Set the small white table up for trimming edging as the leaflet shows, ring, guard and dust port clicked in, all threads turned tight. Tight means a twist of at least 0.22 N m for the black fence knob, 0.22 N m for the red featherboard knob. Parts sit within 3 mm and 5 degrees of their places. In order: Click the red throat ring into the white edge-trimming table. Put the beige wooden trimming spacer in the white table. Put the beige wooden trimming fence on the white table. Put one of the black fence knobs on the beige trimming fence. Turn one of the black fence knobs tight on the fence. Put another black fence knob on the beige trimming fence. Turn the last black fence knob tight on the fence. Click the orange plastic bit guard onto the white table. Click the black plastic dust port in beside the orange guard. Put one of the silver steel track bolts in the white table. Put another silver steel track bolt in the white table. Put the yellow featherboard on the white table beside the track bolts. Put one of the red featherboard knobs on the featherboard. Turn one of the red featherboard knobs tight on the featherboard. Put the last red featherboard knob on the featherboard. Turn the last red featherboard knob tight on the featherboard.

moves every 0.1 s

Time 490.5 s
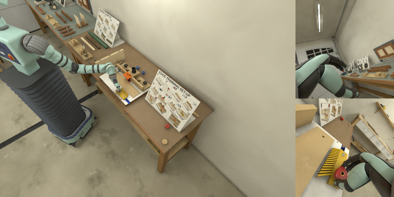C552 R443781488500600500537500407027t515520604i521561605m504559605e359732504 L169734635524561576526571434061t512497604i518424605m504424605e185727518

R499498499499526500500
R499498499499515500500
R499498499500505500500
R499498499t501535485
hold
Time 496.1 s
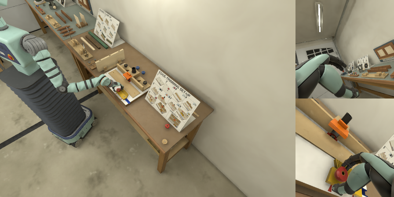C552 R443780488500600500592500539046t512510604i520569605m505569606e354730451 L168734635524561576526571435061t512497604i518424605m504424605e185727518

hold
R500499501t500505500i500495500m500495500
Rt500504500i500498500
Rt500504500i500501500m500500499
Rt500504500i500501500
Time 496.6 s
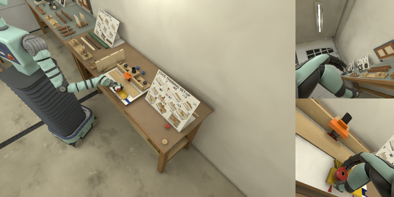C552 R443781488500600500592500539035t513517604i520565605m505565605e354730452 L169734635524561576526571435061t512497604i518424605m504424605e185727518

Rt500504500
Rt500504500
Rt500504500
Rt500500499i500499500
Rt501513497i500492499m500493499
Rt503526490i499485497m499486496
Rt504534485i498481495m499482494
hold
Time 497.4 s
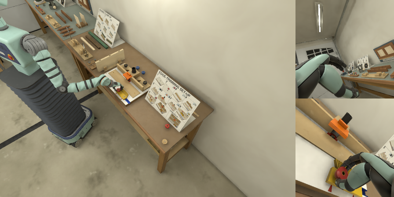C552 R443781488500600500592500539028t513523604i520563605m505564605e354730452 L168734635524561576526571435061t512497604i518424605m504424605e185727518

Rt503533485i498481495m500482494
hold
hold
hold
hold
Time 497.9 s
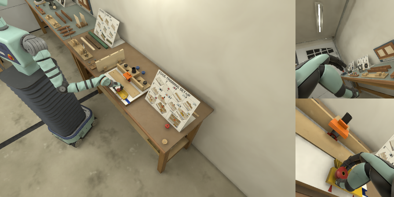C552 R443781488500600500592500539028t513523604i521563605m506564605e354730452 L168734635524561576526571435061t512497604i518424605m504424605e185727518

hold
R500499501
hold
hold
R500498501500511500500
R500499501500523500500
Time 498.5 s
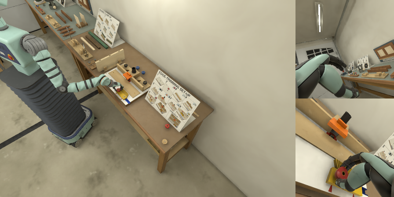C552 R443781488500600500594500533028t512523604i521563605m506564605e353731453 L168734635524561576526571435061t512497604i518424605m504424605e185727518

R500499501499527500500
R500498501499528500500
R500499501499528500500
R500499500499526500500t506533484m499481493
R499499500499516500500
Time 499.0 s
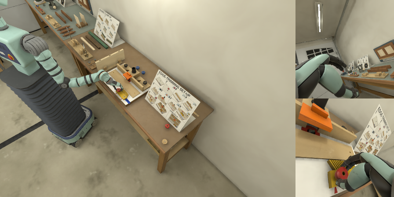C552 R443781488500600500599500483028t512523604i521563605m506564605e349737471 L168734635524561576526571434061t512497604i518424605m504424605e185727518

hold
hold
R500498499500512500500
R500499499500524500500
R499499500500528500500
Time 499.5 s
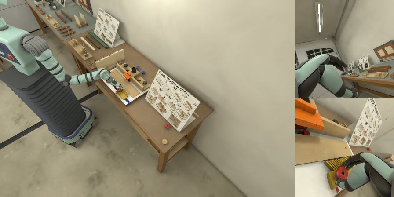C552 R443781488500600501594500467028t513523604i521563605m506564605e349738479 L168734635524561576526571435061t512497604i518424605m504424605e185727518

R499498500499527500500
R499499499499527501500
R499499499499526500500
R499498499499516500500
hold
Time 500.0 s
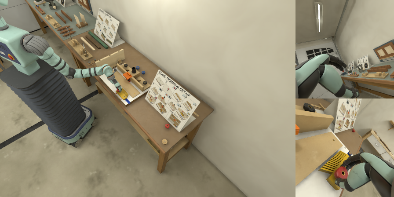C552 R443781489500600500567500426028t514523604i521563605m506563605e353736495 L169734635524561575526571434061t512497604i518424605m504424605e185727518

R499499498500501500500
hold
R499498498500502500500
R499498498500512500500e506496508
R499499498499522500500
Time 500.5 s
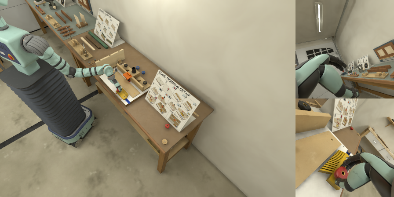C552 R443781489500600500563500422028t514523604i521563605m506563605e355735496 L169734635524561576526571434061t512497604i518424605m504424605e185727518

R499499498499526501500
R498498498500527501500
R498498498500528500500
R498499498499526500500
R498498497499516500500
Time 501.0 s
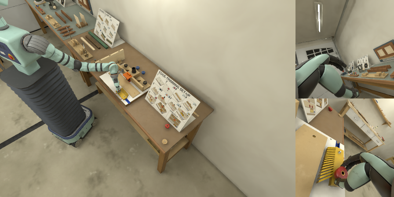C552 R444781489500600500514500401028t515522604i521563605m506563605e365727508 L169734635524561575526571434061t512497604i518424605m504424605e185727518

hold
hold
R497498497500511500500
R497498497500521500500
R497499498500524501500t502534484m499484494
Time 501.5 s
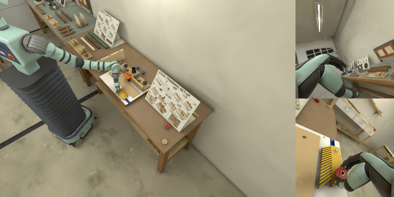C552 R444781489501600500494500400028t515522604i521562605m506562605e371723510 L169734635524561576526571434061t512497604i518424605m504424605e185727518

R497499497500525501500
R497498497500525500500
R497498497500523500500
R496498498500515501500
hold
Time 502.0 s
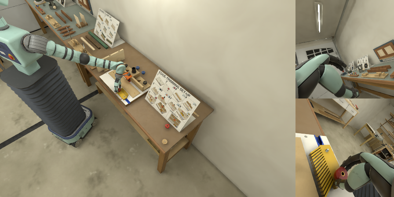C552 R444781488500600500457500410028t513521604i521561605m507562604e383713510 L169734635524561576526571434061t512497604i518424605m504424605e185727518

hold
hold
Rt503528490i497488497m499488496
Rt501510498i499496499m499496499
Rt500499500i500501500m500501500
Rt500499500
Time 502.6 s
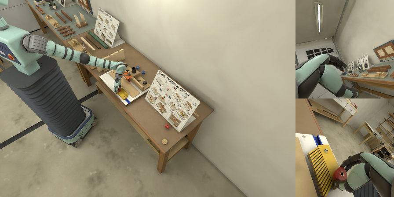C552 R444781488500600500455500411032t514517605i522562605m507562605e383713510 L169734635524561576526571434061t512497604i518424605m504424605e185727518

Rt500500499i500502500m500503500
Rt499500499i500502500m500503500
Rt498496499i500506500m500506500
Rt498492499i499507500m499507500
Rt498492500i499504500m499504500
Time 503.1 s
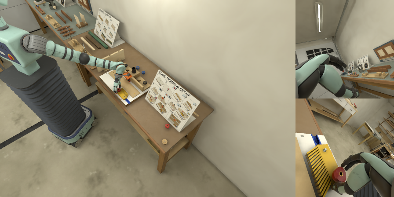C552 R443781488499600500455500411046t513511604i521569605m506569605e383713510 L169734635524561576526571434061t512497604i518424605m504424605e185727518

Rt500496500i499501500m499500500
Rt500500501m499499501
hold
Ri499500500
Rt500501500
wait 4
R500499499
hold
hold
hold
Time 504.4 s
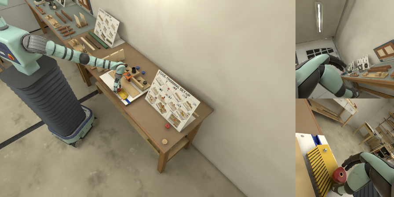C552 R443781488499600500455500411046t512510604i520569605m505569606e384713509 L169734635524561576526571434061t512497604i518424605m504424605e185727518

R499499499500478500500
R500499499500457500500e452540501
R499498500500449499500
R498499501501448499500
R499499501500448500500
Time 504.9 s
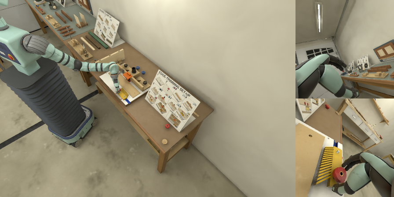C552 R443780488500600500524500403047t512510604i520569605m505569606e363729506 L168734635524561576526571434061t512497604i518424605m504424605e185727518

R500499500500448500500e464524455
R500500500501448500500
R500500500501448500500
R500499499501447499500e487504434
R501498499501447499500e500493421
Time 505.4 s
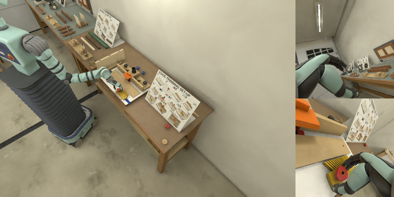C552 R443780488500600499594500466047t512510604i520569605m505569606e349738478 L168734635524561576526571434061t512497604i518424605m504424605e185727518

R500499500501448500500
R499500499502452501500
R499499499502470501500
R500499500502489500500
hold
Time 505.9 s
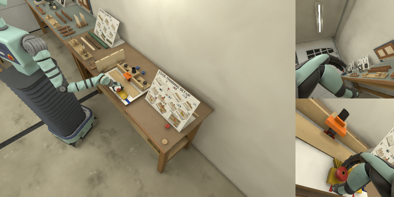C552 R443781488500600499595500531047t512510604i520569605m505569606e354730452 L168734634524561576526571435061t512497604i518424605m504424605e185727518

hold
hold
hold
hold
hold
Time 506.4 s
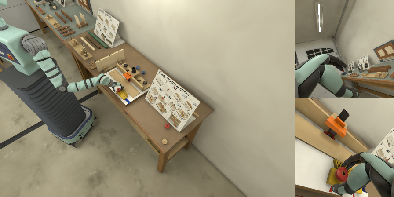C552 R443781488500600500595500531047t512510604i520569605m505569606e354730452 L168734635524561576526571435061t512497604i518424605m504424605e185727518

R501499501
hold
hold
R500499501
Rt500505500i500495500m500495500
hold
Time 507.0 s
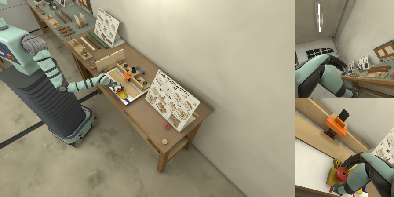C552 R443781488500600500595500531045t512511604i520568605m505568606e354730452 L168734635524561576526571435061t512497604i518424605m504424605e185727518

Rt500505500i500495500m500495500
Rt500504500i500501500m500500499
Rt500504500i500501500
Rt500504500
Rt500504500
Rt500504500
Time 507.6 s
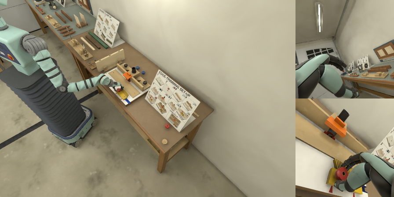C552 R443781488500600500595500531036t513518604i520566605m505567605e354730452 L168734635524561576526571435061t512497604i518424605m504424605e185727518

Rt500504500m500500501
Rt500504500
Rt500504499i500497500m500498500
Rt502518494i499490499m500490497
Rt503530487i499483497m500484495
Rt504533484i498482496m500483494
Rt504534484i498481495m500482494
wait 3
